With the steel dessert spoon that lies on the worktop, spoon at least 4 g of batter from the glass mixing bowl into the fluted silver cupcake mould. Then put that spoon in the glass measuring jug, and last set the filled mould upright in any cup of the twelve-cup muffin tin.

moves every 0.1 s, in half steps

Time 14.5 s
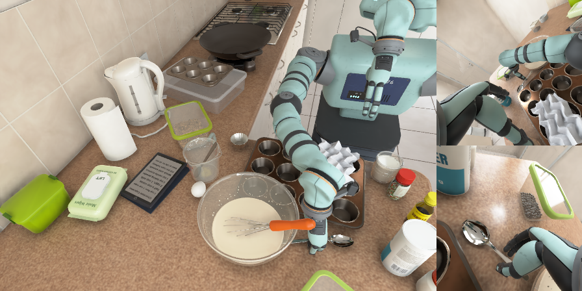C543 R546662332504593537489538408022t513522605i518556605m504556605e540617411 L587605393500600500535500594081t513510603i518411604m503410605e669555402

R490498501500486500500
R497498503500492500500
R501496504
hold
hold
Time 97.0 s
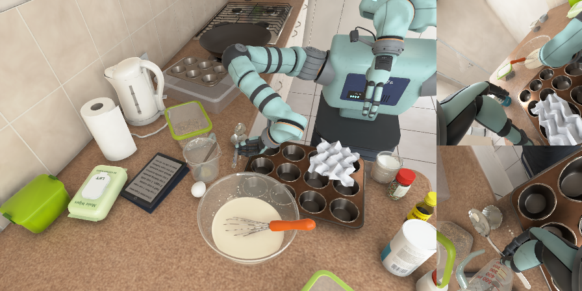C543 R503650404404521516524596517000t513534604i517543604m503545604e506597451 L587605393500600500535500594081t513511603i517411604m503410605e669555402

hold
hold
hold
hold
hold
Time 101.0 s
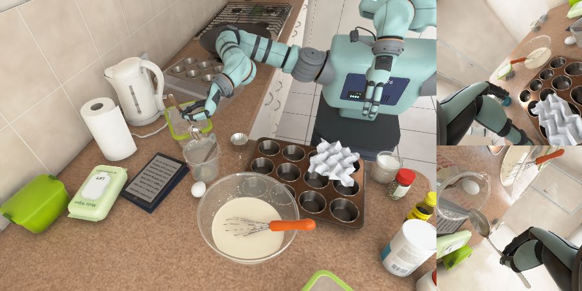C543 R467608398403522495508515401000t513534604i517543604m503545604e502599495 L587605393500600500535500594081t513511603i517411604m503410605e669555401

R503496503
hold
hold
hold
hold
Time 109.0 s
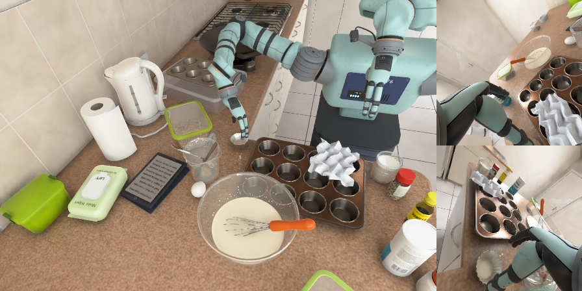C543 R505649426500600500536500407076t513495604i518583606m503583605e511599518 L587605393500600500535500594081t513511603i517411604m503410605e669555401

hold
R503498500
hold
hold
hold
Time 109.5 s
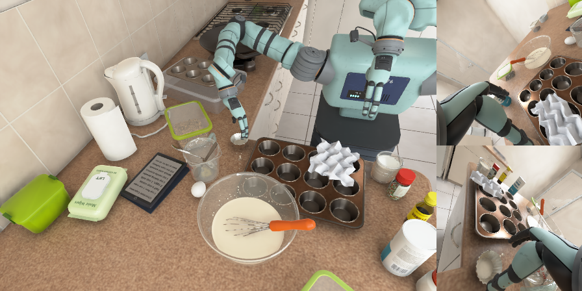C543 R505649426500600500537500407076t513495604i518583606m503583605e511599518 L587605393500600500535500594081t513511603i517411604m503410605e669555401

R503504503t500502500m500499500
R503514503t500507501i500497501m500498500
R501530504t500502500i500499500m500499500
R501540504t500506501i500496500m500498500
R501540504t500498499i500500499m501500500
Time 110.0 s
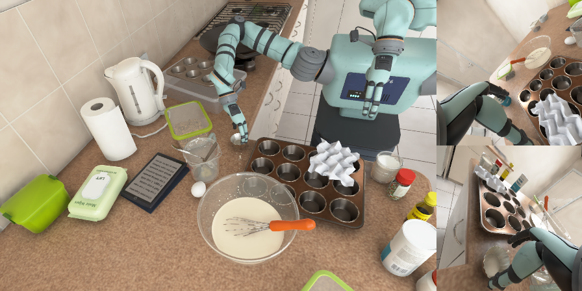C543 R505657427500600500537500407068t513500605i518580606m503582605e511599517 L587605393500600500535500594081t513511603i517411604m503410605e669555401

R503532503m500501500
R503520503m500501500
R501510501t500498500
hold
R503498500
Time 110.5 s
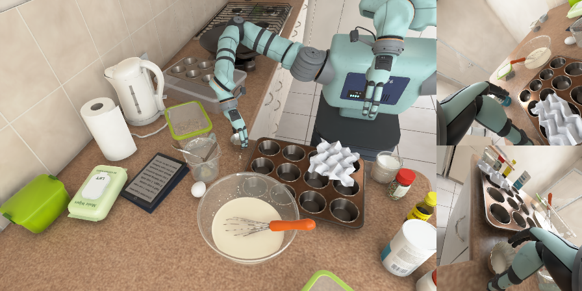C543 R505661427500600500537500407073t513497604i518582605m503582605e510599516 L587605393500600500535500594081t513511603i517411604m503410605e669555401

hold
hold
Rt500503500i500497500m500497500
Rt500505500i500495500m500495500
Ri500495500m500495500
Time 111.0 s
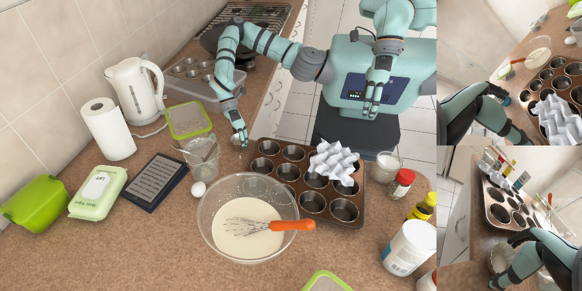C543 R505662427500600500537500407066t513500605i518578605m504579605e510599516 L587605393500600500535500594081t513511603i517411604m503410605e669555401

Rt500504500i500495500m500495500
Rt500504500i500494500m500495500
Rt500504500i500495500m500495500
Rt500504500i500495500m500495500
Rt500499500i500500501m500495500
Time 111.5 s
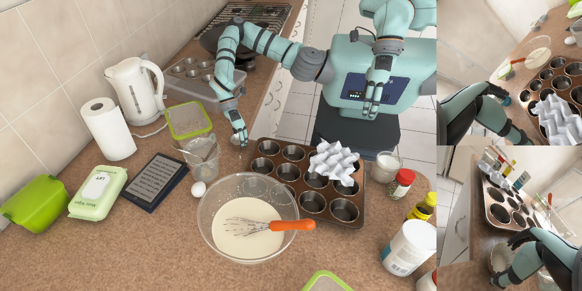C543 R505662427500600500537500407057t513503605i518573605m504573605e510599516 L587605393500600500535500594081t513511603i517411604m503410605e669555401

Rt500502500i500498500m500499500
Rt500507500i500496500
hold
Rm500499500
Ri500496500m500498500
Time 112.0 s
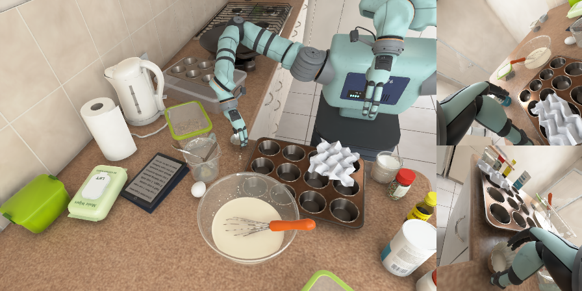C543 R505662427500600500537500407056t513504604i518572605m503573605e510599516 L587605393500600500535500594081t513511603i517411604m503410605e669555401

hold
hold
R503486503
R503472503
R503450500e501506504
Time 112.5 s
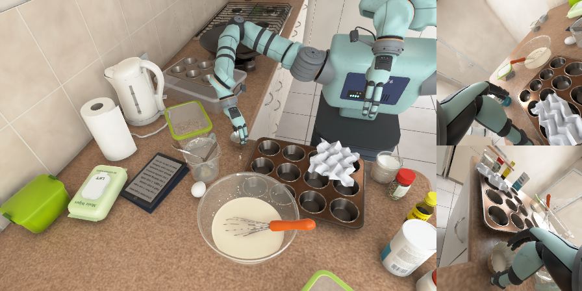C543 R505658427500600500536500407056t513504604i518572605m503573605e510599517 L587605393500600500535500594081t513511603i517411604m503410605e669555401

R509434497
R530440485
R553458472
R569480462
R576496458500498500500
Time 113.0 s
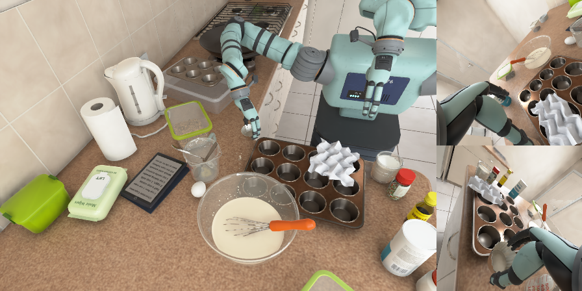C543 R517647420499600500537500407056t513504604i518572605m503573605e509599514 L587605393500600500535500594081t513511603i517411604m503410605e669555401

R575502459
R567502466
R549500476
R530498485
R516496496
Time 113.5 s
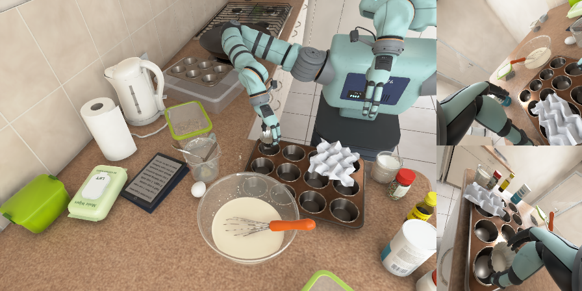C543 R530648413500600500537500407056t513504604i518572605m503573605e505598505 L587605393500600500535500594081t513511603i517411604m503410605e669555401

R506496500
hold
hold
R503504500
R503512500
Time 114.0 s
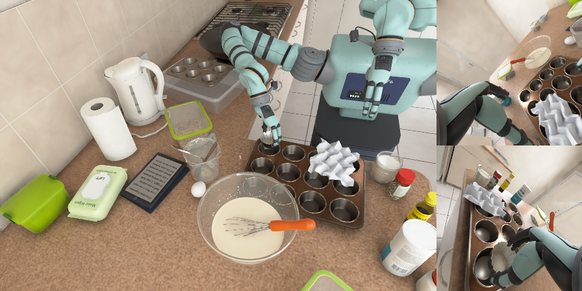C543 R530649412500600500537500407056t513504604i518572605m503573605e505598504 L587605393500600500535500594081t513511603i517411604m503410605e669555401

R504524502
R503532503
R503530503
R503524500
R503516500
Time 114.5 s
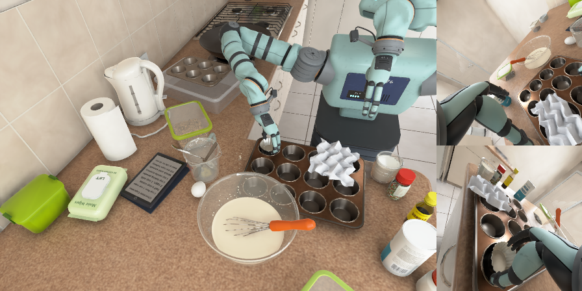C543 R530657412500600500537500407056t513504604i518572605m503573605e504599503 L587605393500600500535500594081t513511603i517411604m503410605e669555401

R501508501
R501502501
hold
hold
R504496502t501504500i499497500
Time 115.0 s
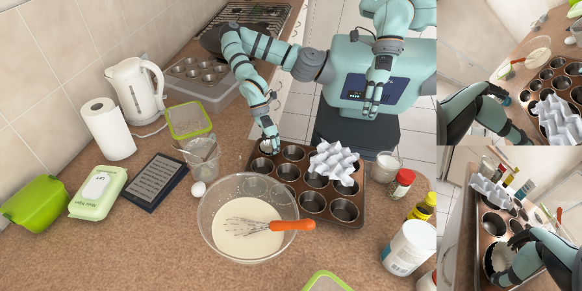C543 R530659412500600500537500407056t513504604i518572605m503573605e504599503 L587605393500600500535500594081t513511603i517411604m503410605e669555401

Rt500501500i500499500m500499500
Rt500499500i500501500m500501500
Rt500499500i500502500m500502500
Rt500498500i500502500m500503500
Rt500498500i500503500m500503500
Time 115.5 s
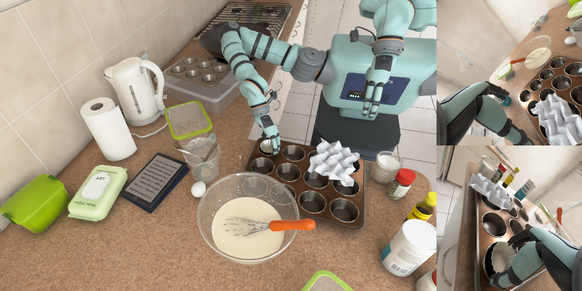C543 R530659412500600500537500407060t513502604i518574605m503575605e504599503 L587605393500600500535500594081t513511603i517411604m503410605e669555401

Rt500495500i500506500m500506500
Rt500492500i500509500m500509500
Ri500508500
hold
Rt500499500
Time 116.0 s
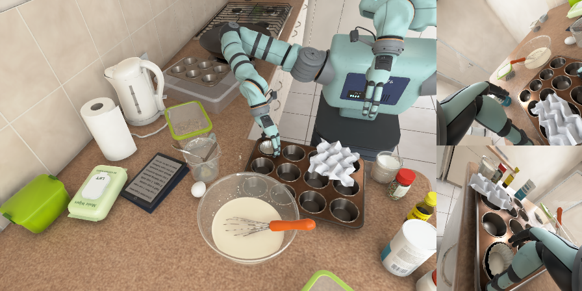C543 R530659412500600500537500407078t513494604i518585605m503584605e504599503 L587605393500600500535500594081t513511603i517411604m503410605e669555401

hold
hold
hold
hold
hold
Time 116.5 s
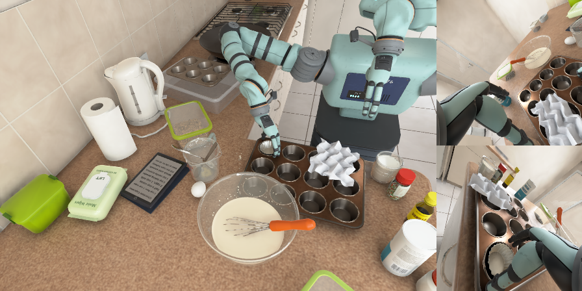C543 R530659412500600500537500407078t513494604i518585605m503584605e504599503 L587605393500600500535500594081t513511603i517411604m503410605e669555401

R501494501
R503486500
R503474500
R504454502
R504436504
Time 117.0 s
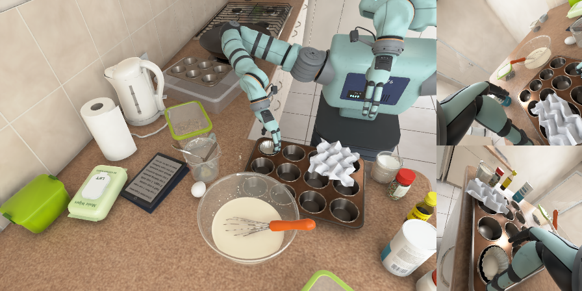C543 R530651412500600500537500407078t513494604i518585605m503584605e504599504 L587605393500600500535500594081t513511603i517411604m503410605e669555401

R507422510
R512414516
R517414520
R515422522e501504507
R512442516
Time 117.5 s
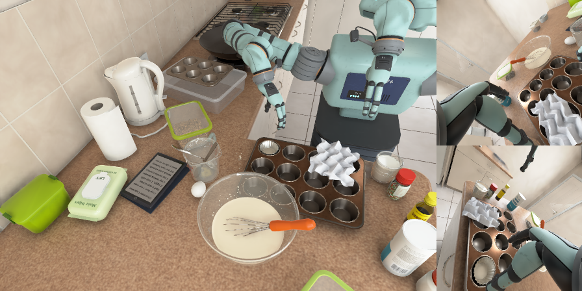C543 R533630417500600500537500407078t513494604i518585605m503584605e506598508 L587605393500600500535500594081t513511603i517411604m503410605e669555401

R510462510
R506482506
hold
R501496501
hold
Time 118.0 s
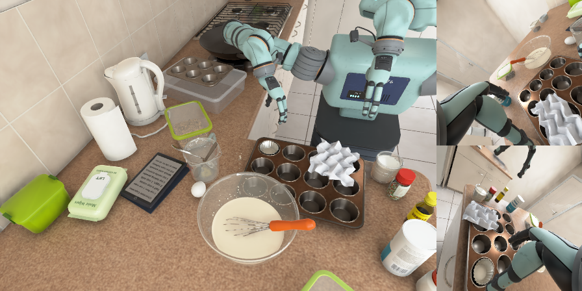C543 R533627418500600500537500407078t513494604i518585605m503584605e506598508 L587605393500600500535500594081t513511603i517411604m503410605e669555401

hold
hold
hold
hold
hold
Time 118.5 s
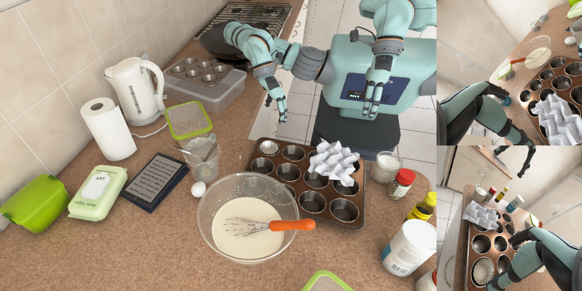C543 R533627418500600500537500407078t513494604i518585605m503584605e506598508 L587605393500600500535500594081t513511603i517411604m503410605e669555401

hold
hold
hold
hold
hold
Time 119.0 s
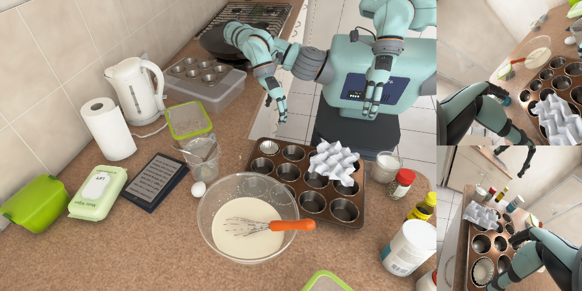C543 R533627418500600500537500407078t513494604i518585605m503584605e506598508 L587605393500600500535500594081t513511603i517411604m503410605e669555401

hold
hold
hold
hold
hold
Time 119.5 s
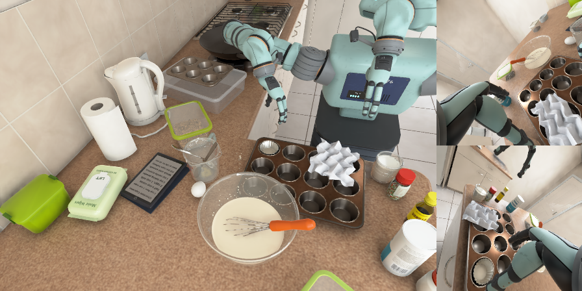C543 R533627418500600500537500407078t513494604i518585605m503584605e506598508 L587605393500600500535500594081t513511603i517411604m503410605e669555401

done
